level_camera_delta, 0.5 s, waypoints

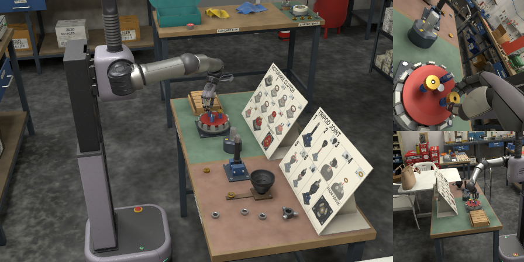R 40 1026 1904, 1 100 0, -49 1 -87, 17, tips 12 25 104, 20 54 105, 5 55 105, -8 36 47. Base. Camera 1123, -1 52 86, 100 2 0

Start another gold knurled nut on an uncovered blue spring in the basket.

R500501499501639501485t503522492i499492498m499488495r500500500 B500500500
